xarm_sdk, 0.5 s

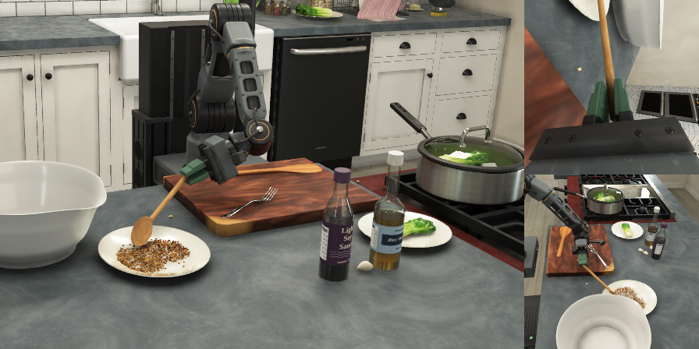R 449 -254 1012, -2 -92 -39, -12 -38 92, 11. Camera 2032 -1020 1638, -81 49 -33, 50 86 5
arm.set_servo_cartesian([449.4, -254.2, 1012.0, 113.0, -5.9, -3.7])
arm.set_gripper_position(104)

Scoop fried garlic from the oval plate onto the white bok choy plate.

arm.set_servo_cartesian([453.0, -251.3, 1012.7, 112.9, -6.0, -3.6])
arm.set_gripper_position(0)
